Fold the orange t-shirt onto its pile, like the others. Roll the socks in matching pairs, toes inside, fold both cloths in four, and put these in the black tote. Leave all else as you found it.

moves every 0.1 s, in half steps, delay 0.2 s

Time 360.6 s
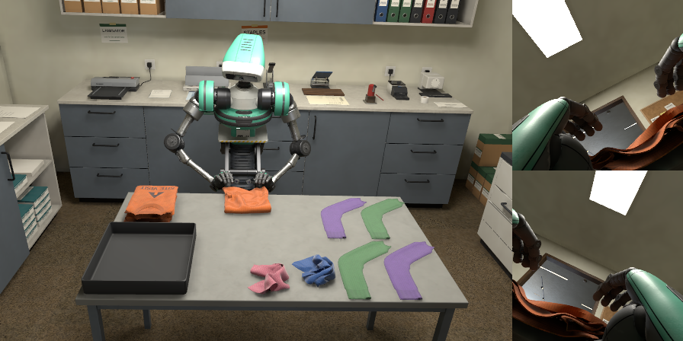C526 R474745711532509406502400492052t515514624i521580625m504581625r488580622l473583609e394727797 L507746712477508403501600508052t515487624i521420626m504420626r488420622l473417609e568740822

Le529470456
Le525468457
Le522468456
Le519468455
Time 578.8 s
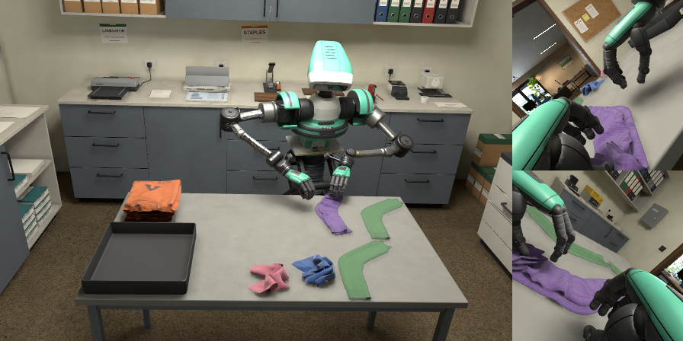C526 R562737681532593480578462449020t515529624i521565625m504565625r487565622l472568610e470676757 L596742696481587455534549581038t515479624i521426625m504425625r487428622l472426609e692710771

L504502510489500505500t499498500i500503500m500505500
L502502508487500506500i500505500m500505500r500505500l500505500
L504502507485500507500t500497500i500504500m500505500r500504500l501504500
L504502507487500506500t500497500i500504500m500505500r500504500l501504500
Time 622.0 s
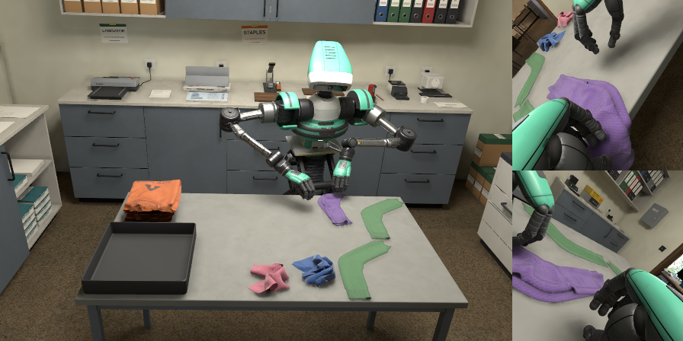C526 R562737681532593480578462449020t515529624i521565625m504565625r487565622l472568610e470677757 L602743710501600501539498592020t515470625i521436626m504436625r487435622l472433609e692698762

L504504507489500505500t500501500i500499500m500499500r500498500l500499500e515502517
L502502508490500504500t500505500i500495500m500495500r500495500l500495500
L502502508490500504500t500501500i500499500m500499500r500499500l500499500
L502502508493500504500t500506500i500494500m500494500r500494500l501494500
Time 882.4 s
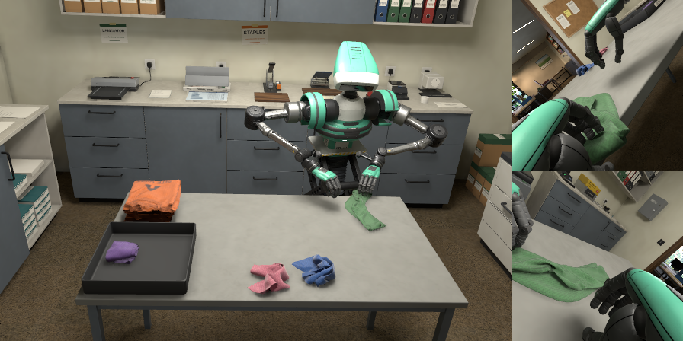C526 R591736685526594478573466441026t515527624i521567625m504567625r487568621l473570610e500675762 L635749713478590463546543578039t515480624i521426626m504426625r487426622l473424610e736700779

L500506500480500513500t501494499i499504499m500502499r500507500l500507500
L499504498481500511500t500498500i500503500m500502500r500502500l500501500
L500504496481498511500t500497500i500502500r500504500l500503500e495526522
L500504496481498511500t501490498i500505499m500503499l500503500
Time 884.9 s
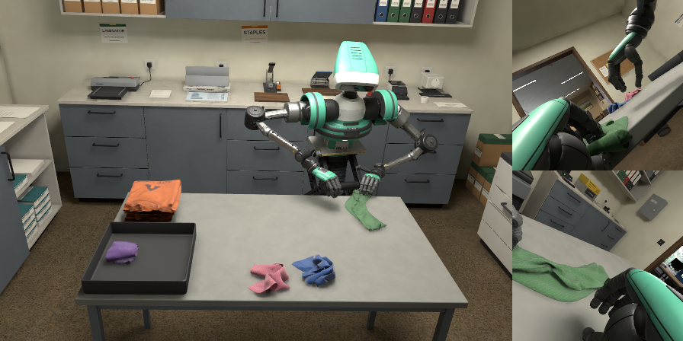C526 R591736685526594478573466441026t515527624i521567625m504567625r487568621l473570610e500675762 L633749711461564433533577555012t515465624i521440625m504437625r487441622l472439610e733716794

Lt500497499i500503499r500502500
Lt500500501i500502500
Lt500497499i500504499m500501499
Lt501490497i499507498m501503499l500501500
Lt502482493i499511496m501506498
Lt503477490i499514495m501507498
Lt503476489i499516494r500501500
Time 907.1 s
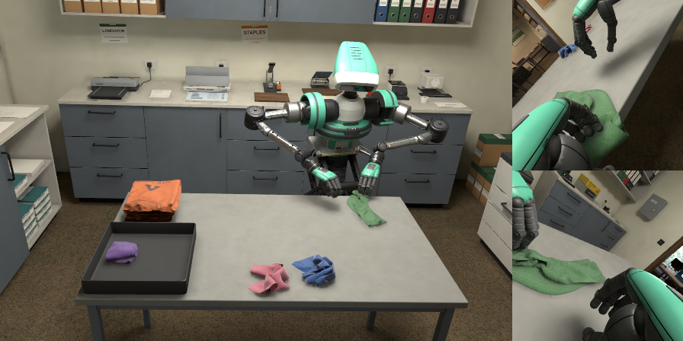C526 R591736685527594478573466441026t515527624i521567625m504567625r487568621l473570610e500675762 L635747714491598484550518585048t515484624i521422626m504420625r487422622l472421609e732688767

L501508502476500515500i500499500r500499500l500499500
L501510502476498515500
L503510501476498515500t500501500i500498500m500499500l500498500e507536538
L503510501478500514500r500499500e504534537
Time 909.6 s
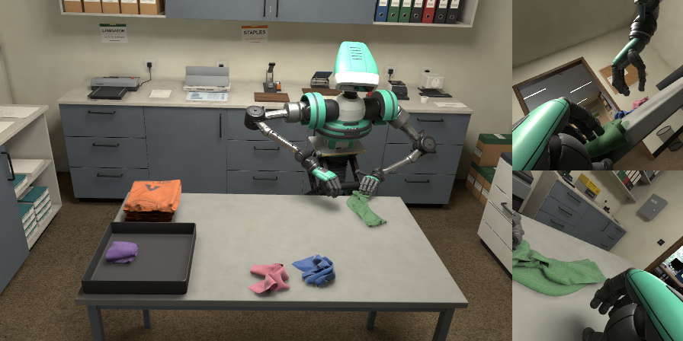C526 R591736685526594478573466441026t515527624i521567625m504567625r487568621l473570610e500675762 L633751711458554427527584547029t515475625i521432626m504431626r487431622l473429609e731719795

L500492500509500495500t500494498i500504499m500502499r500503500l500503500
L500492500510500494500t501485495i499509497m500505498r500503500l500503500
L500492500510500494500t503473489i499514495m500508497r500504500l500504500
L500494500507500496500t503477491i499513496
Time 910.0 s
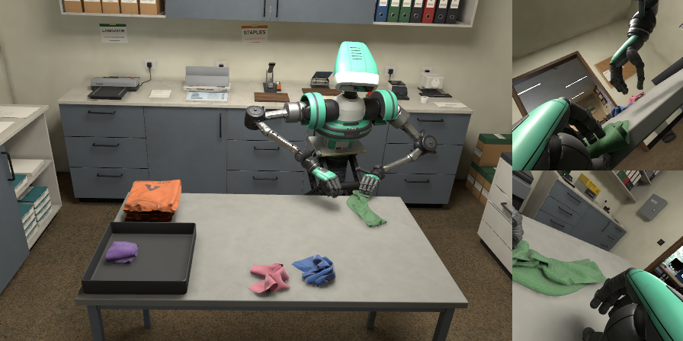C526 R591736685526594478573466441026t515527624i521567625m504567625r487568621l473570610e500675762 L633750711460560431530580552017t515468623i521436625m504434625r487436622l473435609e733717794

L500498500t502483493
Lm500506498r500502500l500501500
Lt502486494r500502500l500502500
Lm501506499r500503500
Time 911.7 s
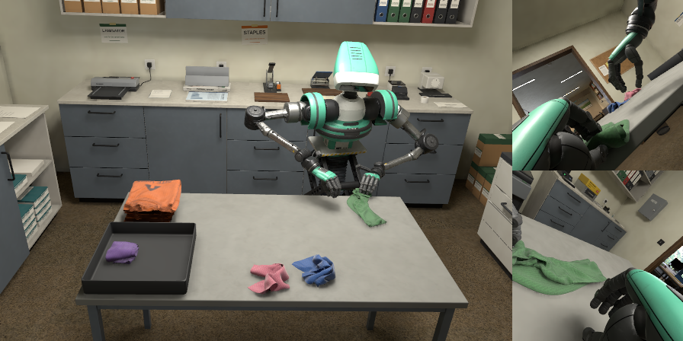C526 R591736685526594478573466441026t515527624i521567625m504567625r487568621l473570610e500675762 L633749711461564433532577555003t516458622i520439626m504440625r487444622l472443609e733716794

L496480493519500489500r500502499
L493474493525500487500
L493474493527502486500l500501500
L493478493527502483500
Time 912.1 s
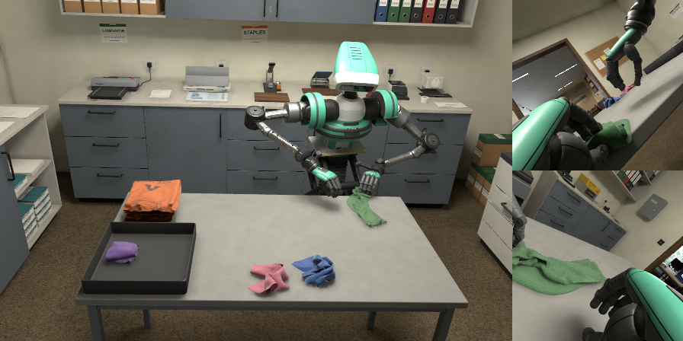C526 R591736685526594478573466441026t515527624i521567625m504567625r487568621l473570610e500675762 L633746710466573440537569563003t517458622i522440626m503440625r487446622l472444609e735710787

L495482491527500483500i498518493r500501500
L495484491528500485500e493444443
L493486493528500485500e487444445
L494486490527500483500t502476488e484446447
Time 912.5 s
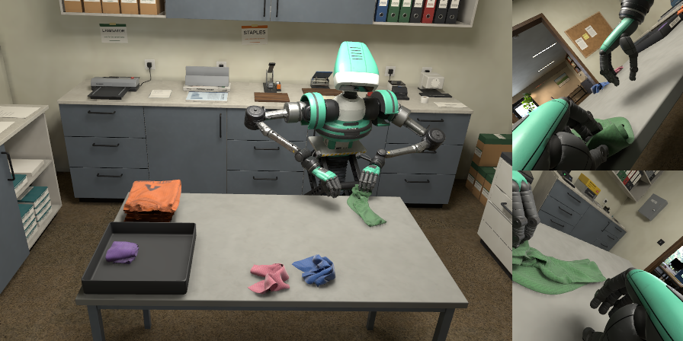C526 R591736685526594478573466441026t515527624i521567625m504567625r487568621l473570610e500675762 L632742709474585454543553573003t517458622i521440626m503441625r487446622l472445609e735703779

L493488488527500483500i500518493e479450450
L493490488528500485500e476452454
L493490488527500486500e473454456
L493492488526500484500
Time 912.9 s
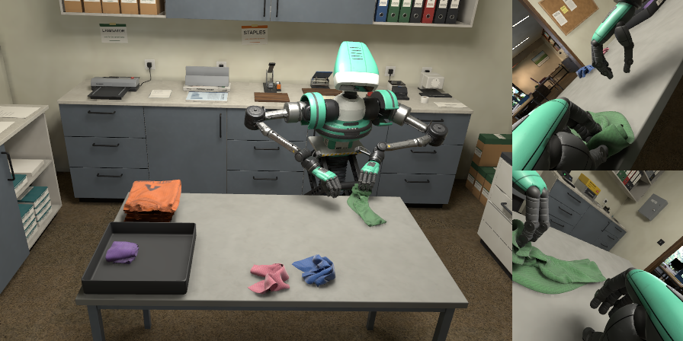C526 R591736685526594478573466441026t515527624i521567625m504567625r487568621l473570610e500675762 L631740707484595472548532581003t516458622i521440625m503441625r487447622l472445609e731691767

L493492488527500483500
L493492488528500485500i498518493
L491496489527500486500
L492498486526500484500m501509496
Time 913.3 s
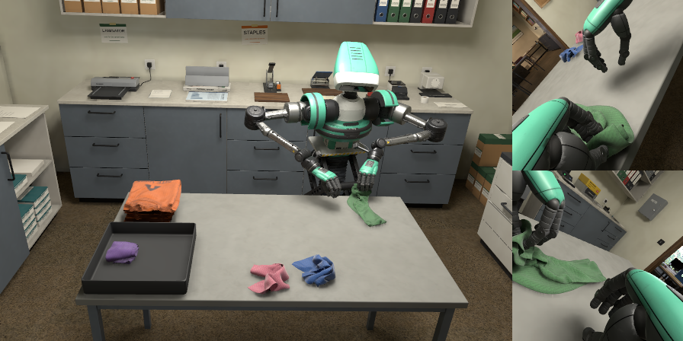C526 R591736685526594478573466441026t515527624i521567625m504567625r487568621l473570610e500675762 L630738705497600494551507586003t517459623i522441625m503441625r487447622l472445609e723681756

L492500486526500484500
L493502488526500484500t503475488
L493504488526498484500
L493504488526498484500
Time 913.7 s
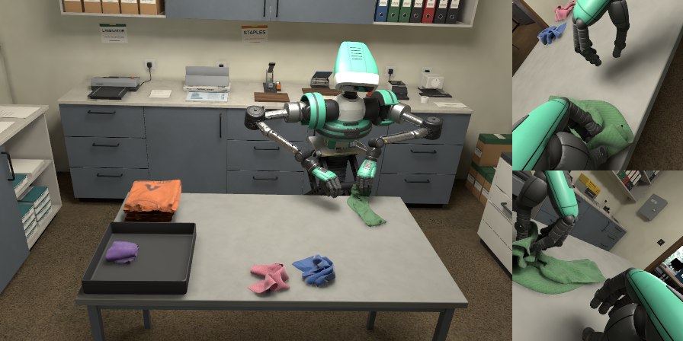C526 R591736685526594478573466441026t515527624i521567625m504567625r487568621l473570610e500675762 L629738703507599511551487585003t516459623i520441625m503441625r487447622l472445609e716678751

L493504488527500486500r500501500
L493506488527500486500
L493508488526500484500
L493508488526500484500m501509497
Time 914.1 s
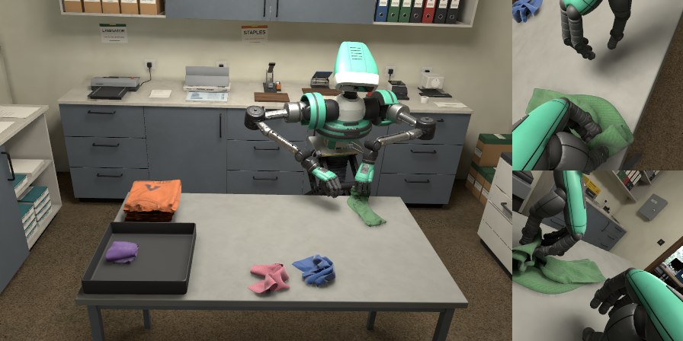C526 R591736685526594478573466441026t515527624i521567625m504567625r487568621l473570610e500675762 L628739701518594530547465581003t516459623i520441625m503442625r487447622l472445609e706676746

L494514490526500484500
L495518491524500485500l500501500
L496518493519500489500t503473487i500518493
L497514495514500492500
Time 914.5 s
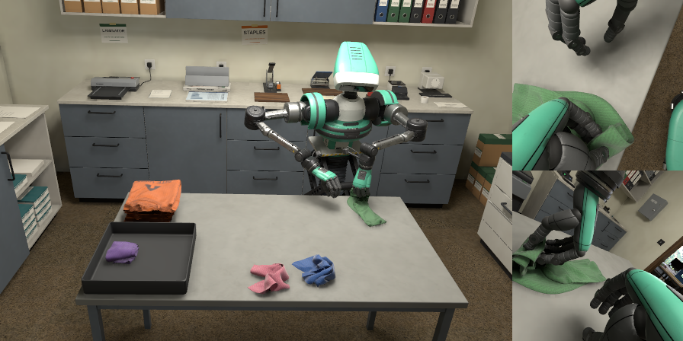C526 R591736685526594478573466441026t515527624i521567625m504567625r487568621l473570610e500675762 L626741699529582550541442571003t516460623i520442625m503443625r487448622l472445609e690678741

hold
Lr500501500
L501500502500500500500m501508496
hold
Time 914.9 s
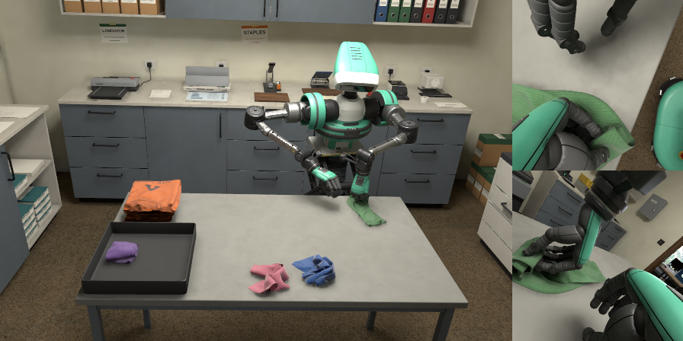C526 R591736685526594478573466441026t515527624i521567625m504567625r487568621l473570610e500675762 L626743699533576556538435565003t516460623i520442625m503443625r487448622l472446609e684680740

L500500500
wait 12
L499498498493500504500
L499494498485500509500t502477490i500514495m500506498r500499500l500499500
L500496500478500511500t500491497i500507498m500502499r500495500l500496500
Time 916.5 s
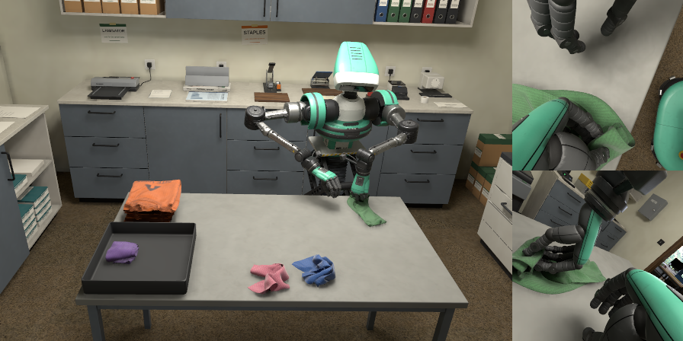C526 R591736685526594478573466441026t515527624i521567625m504567625r487568621l473570610e500675762 L626743699533576556538435565003t516460623i520442625m504443625r487448622l472446609e684680740

L501498502477500512500t499503500i500500499m500498500r500492500l500493500
L501500502480500513500t498506501i500498500m500498500r500493500
L500500500480500513500l500495500
L500500500481500511500t498505500i500498500m500498500r500497500l500497500
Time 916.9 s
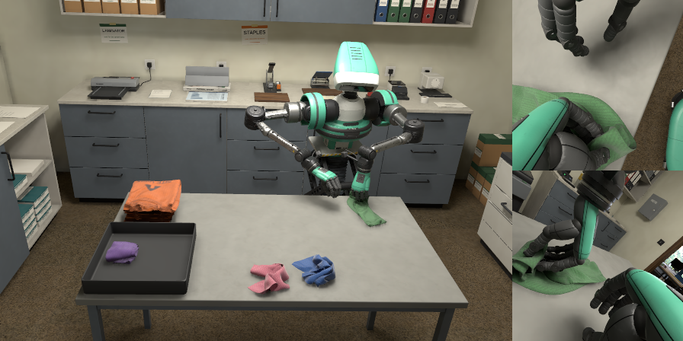C526 R591736685527594478573466441026t515527624i521567625m504567625r487568621l473570610e500675762 L626743698527585545543447574005t516462624i521442626m504442625r487444622l472442609e693679742

L500502500481500511500t499504500i500498500m501496500r500497500l500497500
L500502500480500513500t499504500
L500502500478500514500t500502500i500498500m500495500r500498500l500497500
L501500502480500513500t501500500i500498500m500496501
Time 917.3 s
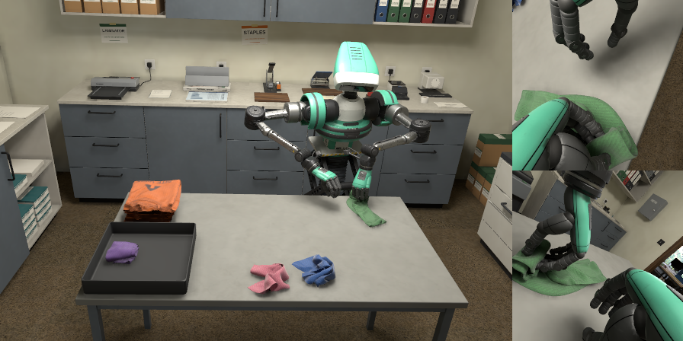C526 R591736685527594478573466441026t515527624i521567625m504567625r487568621l473570610e500675762 L625744697519593532547463580014t515469624i521439625m504440625r487439622l472437609e701679744

L500500500481500511500t501501500i500497500m500495501r500497500l500497500
L500502500481500511500m500496501
L499502498483500510500t500503500i500497500m500495500r500497500l500497500
L499502498486500508500m500496500r500498500
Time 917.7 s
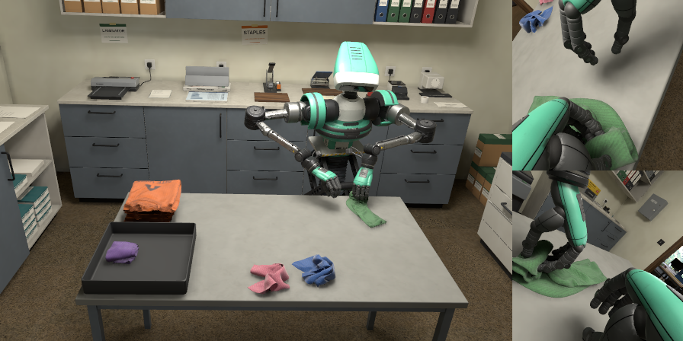C526 R591736685527594478573466441026t515527624i521567625m504567625r487568621l473570610e500675762 L625744697510598517550480585019t515470624i521437625m504435625r487436622l472434609e708681747

L499500498488500507500t500503500i500497500m500495500r500497500l500497500
L498498497488500507500t500503500i500497500m500495501r500497500l500497500
L498498497490500506500t500503500i500497500r500497500l500497500
L498498497491500505500t500503500i500497500m500495500r500497500l500497500
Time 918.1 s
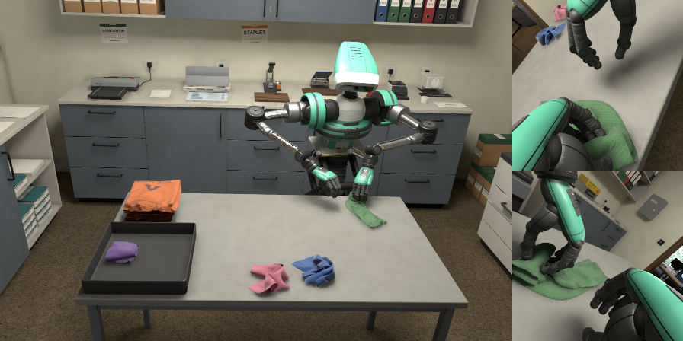C526 R591736685526594478573466441026t515527624i521567625m504567625r487568621l473570610e500675762 L624744696504600506551493586026t515473624i521434625m504431625r487433622l472431609e712682749

L499498498493500504500
L499498498495500503500t500502500m499498500
Li500499500m500502500
Lm500503500
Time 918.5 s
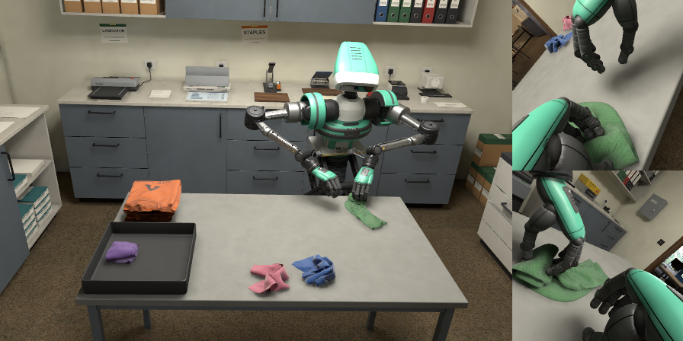C526 R591736685526594478573466441026t515527624i521567625m504567625r487568621l473570610e500675762 L624744695499600499551502586034t515477624i521430625m504425625r487429622l472427609e714684751

Lm500503500
hold
hold
hold
hold
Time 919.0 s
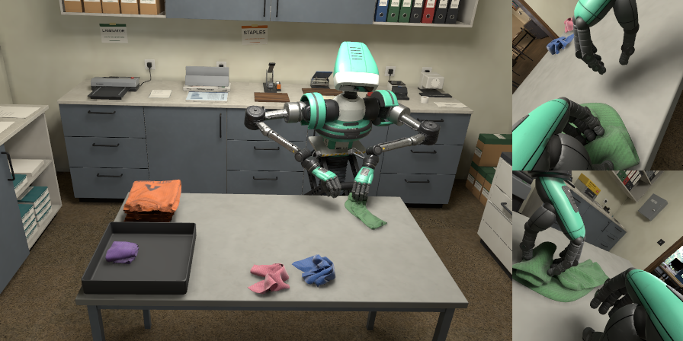C526 R591736685526594478573466441026t515527624i521567625m504567625r487568621l473570610e500675762 L624744695499600498551502586034t515478624i521429625m504428625r487429622l472427609e714684751

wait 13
L500498500495500503500t500502500i500498500m500498500r500498500l500497500
L499496498490500506500t500503500i500497500m500497500r500496500l500496500
L501494502483500510500
L502492503476500515500t500502500i500498500
L503492505473500514500e528524527
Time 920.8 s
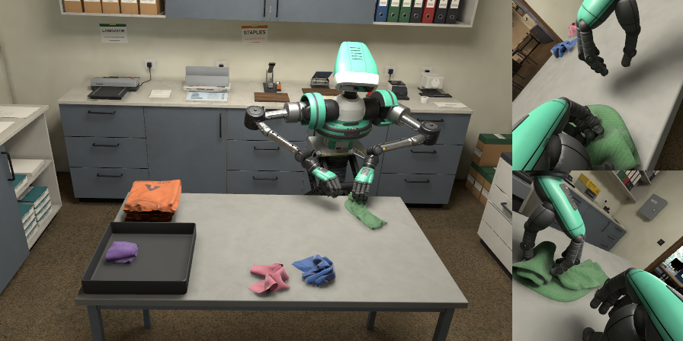C526 R591736685527594478573466441026t515527624i521567625m504567625r487568621l473570610e500675762 L623743694495599491550511586039t515480624i521426625m504426625r487426622l472424610e717686753

L503494505473500514500t500502500i500498500m500498500r500498500l500498500e527526528
L501494506474500516500
L501494506476500515500t500501500i499500500m500499500r501500500l501500500
L503492505480500513500i500501500m500501500
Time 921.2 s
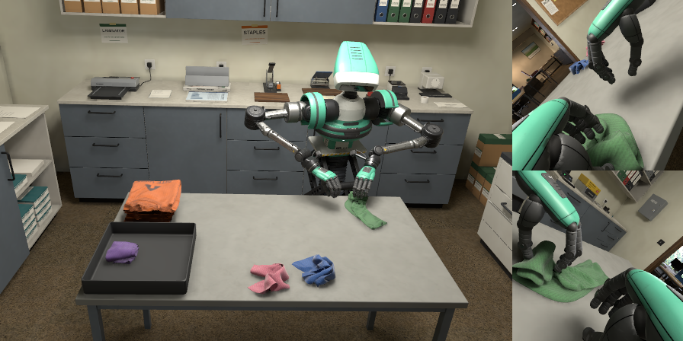C526 R591736685526594478573466441026t515527624i521567625m504567625r487568621l473570610e500675762 L624742694485595474549530582042t515481624i521425625m504425625r487424622l472422610e721690757

L504494507481500511500t501499500m500501500r500503500
L504494507481500511500m500501500r500501500l500501500
L504496507481500511500t500499500
L503496505488500507500
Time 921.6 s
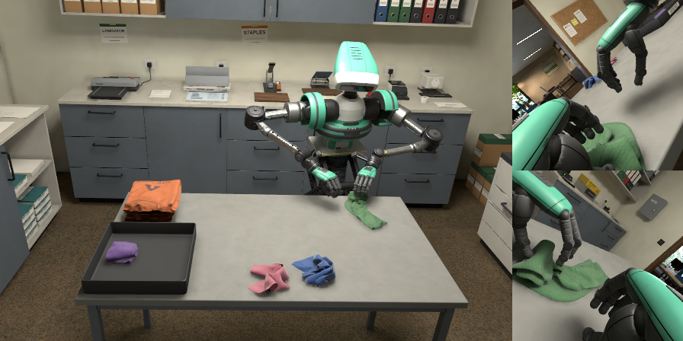C526 R591736685527594478573466441026t515527624i521567625m504567625r487568621l473570610e500675762 L624740695476588458544548575042t515482624i521425625m504425625r488426622l473423609e726700765

hold
hold
hold
hold
L500500500
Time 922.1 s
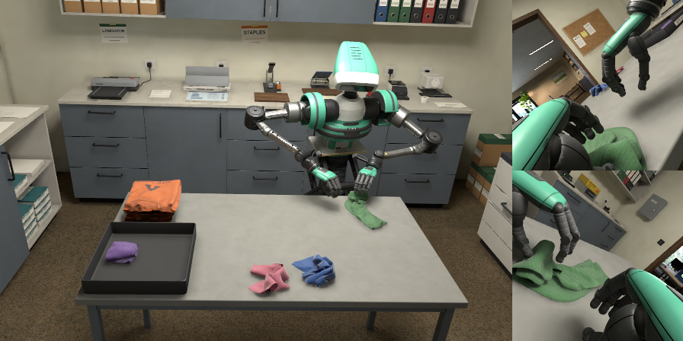C526 R591736685526594478573466441026t515527624i521567625m504567625r487568621l473570610e500675762 L624739696473584454543554573041t515481624i521425625m504425625r488425622l473423609e727702768

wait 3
L501500502498500501500i500501500r500503500l500503500
L502500503495500503500t501494499i500503499m500502499r500505500l500506500
L503500505493500504500t500496500i500504500m500504500r500503500l500502500
L503500505491500505500t500494500i500504500m500502500r500503500l500503500
L502498503t500501500i500499500r500501500l500501500
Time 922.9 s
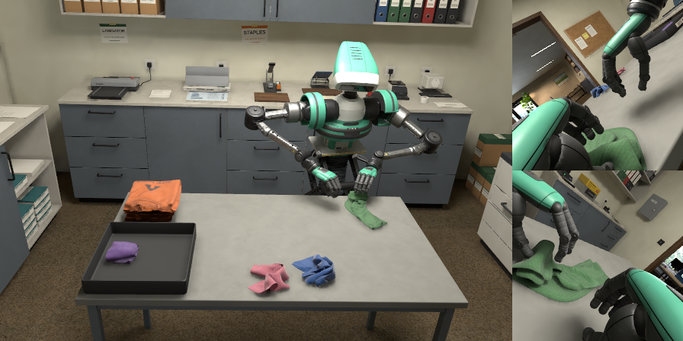C526 R591736685526594478573466441026t515527624i521567625m504567625r487568621l473570610e500675762 L625739696472583452542556572037t515478624i521427625m504426625r488429622l473427610e727703769

L501500502502500499500t500499500i500501500m500501500r500502500l500502500
L500498500509500495500t501492498i500505499m500503499r500504500l500504500
L497500499512500493500t500498500i500503500m500504500r500501500l500501500
L497500499514500492500t500496500m500501500r500502500l500503500
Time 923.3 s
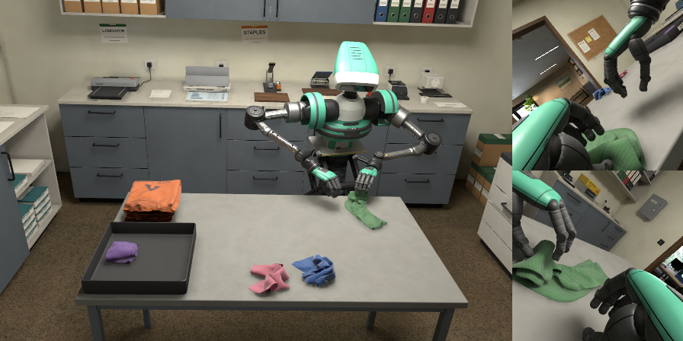C526 R591736685526594478573466441026t515527624i521567625m504567625r487568621l473570610e500675762 L625739697471582451542557571033t515476624i521429625m504428625r488431622l473429610e728705771

L499498498515500491500t499504502r499500500l500500499e495464473
L499498498515500491500t500502500m500500501r500502500l500502500
L499498498515500491500t500493498i500504499m500503499r500504500l500503500
L500500500517500490500t500497500i500503500m500503500r500501500l500501500
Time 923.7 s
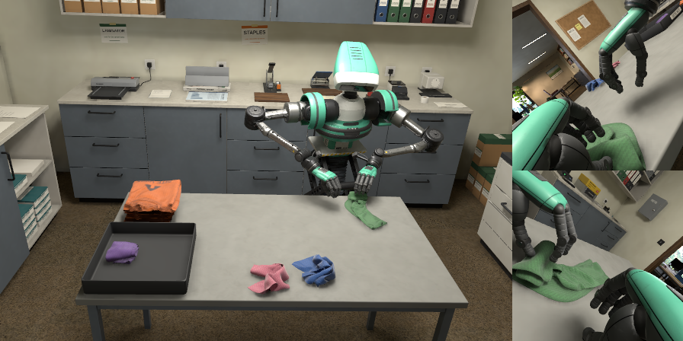C526 R591736685526594478573466441026t515527624i521567625m504567625r487568621l473570610e500675762 L625739697477589461545545577029t515474624i521432625m504430625r487433622l472432609e726698765

L499498498519500489500t500497500i500501500m500501500r500501500l500501500
L496498498519500489500t501489497i499505499m500503499r500501500l500501500
L498498497519500489500t502476492i499512497m500507498r500503500l500503500
L499500498520500487500t503475490i499513496m500508498
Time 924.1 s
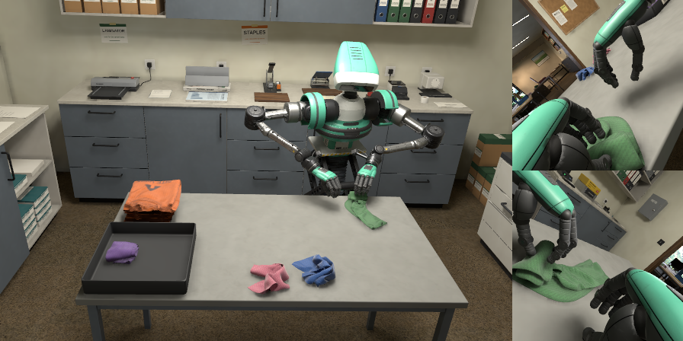C526 R591736685526594478573466441026t515527624i521567625m504567625r487568621l473570610e500675762 L625740697483594471548533581022t515470624i521434625m504433625r487435622l472433609e725693761

L499500498522500486500t502484493i500509497r500503500l500503500
L498500497525500487500t501490496i500508498m500504499r500503500l500503500e474462473
L497500495525500487500t501493498i500507499r500503500
L497498495524500485500t500496499i500506499m500502500l500502500
